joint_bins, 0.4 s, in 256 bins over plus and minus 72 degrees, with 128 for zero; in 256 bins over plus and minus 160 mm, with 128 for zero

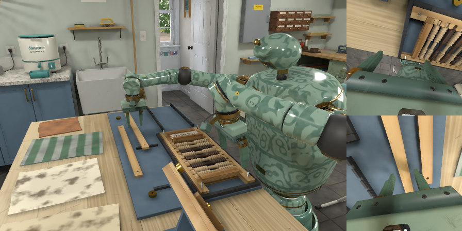R joints 112 50 -99 67 -120 110 -108, 610 -405 926, 1 -1 -100, 100 0 1, 50. L joints 125 41 -91 113 164 -123 116, 410 164 1025, -21 0 -98, 0 -100 0, 110. Torso joints 222. Base. Camera 803 748 1420, -30 -88 -37, -94 33 -1

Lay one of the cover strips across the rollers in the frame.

126 128 129 129 128 126 130 115 128 128 128 128 128 128 128 255 128 128 128 128
